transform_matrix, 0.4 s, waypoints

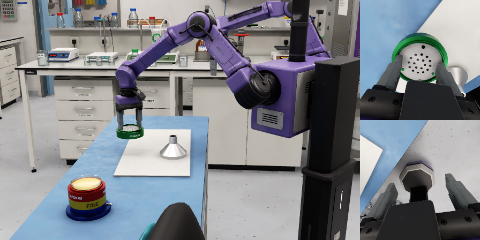R 508 -123 269, 0 0 -100, 0 -100 0, 94. L 518 421 123, 0 0 -100, -30 -96 0, 65. Camera -724 1392 606, 68 -68 -28, -71 -70 -1
right matrix: 1.000 0.000 -0.001 0.508 0.000 -1.000 0.001 -0.123 -0.001 -0.001 -1.000 0.269; gripper: 0.094
left matrix: 0.955 -0.296 0.002 0.518 -0.296 -0.955 -0.001 0.421 0.002 0.000 -1.000 0.123; gripper: 0.065

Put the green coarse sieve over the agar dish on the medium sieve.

right matrix: 1.000 0.002 0.000 0.508 0.002 -1.000 0.000 -0.122 0.000 0.000 -1.000 0.269
left matrix: 0.955 -0.295 -0.004 0.455 -0.295 -0.955 -0.003 0.511 -0.003 0.004 -1.000 0.132; gripper: 0.072
